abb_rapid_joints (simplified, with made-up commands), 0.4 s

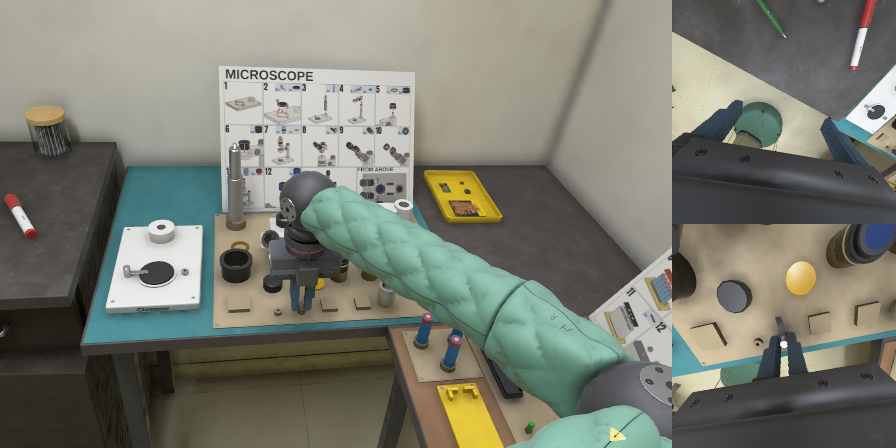R joints 87 56 -94 102 87 -84 33, 781 -340 24, 0 0 -100, 24 -97 0, 11. L joints 90 53 -71 117 -82 106 -86, 671 237 255, 0 0 -100, 50 -87 0, 110. Torso joints 559. Camera 117 -381 680, 81 0 -59, 7 -99 10
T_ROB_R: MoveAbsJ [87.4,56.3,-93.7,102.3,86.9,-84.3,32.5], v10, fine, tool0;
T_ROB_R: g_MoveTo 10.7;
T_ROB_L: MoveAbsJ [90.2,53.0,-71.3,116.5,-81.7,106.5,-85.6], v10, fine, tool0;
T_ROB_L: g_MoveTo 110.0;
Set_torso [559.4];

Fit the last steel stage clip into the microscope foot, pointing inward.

T_ROB_R: MoveAbsJ [88.2,56.0,-93.3,102.5,87.6,-85.3,30.8], v10, fine, tool0;
T_ROB_R: g_MoveTo 6.9;
T_ROB_L: MoveAbsJ [90.0,53.1,-71.4,116.8,-82.0,106.2,-85.6], v10, fine, tool0;
Set_torso [563.6];
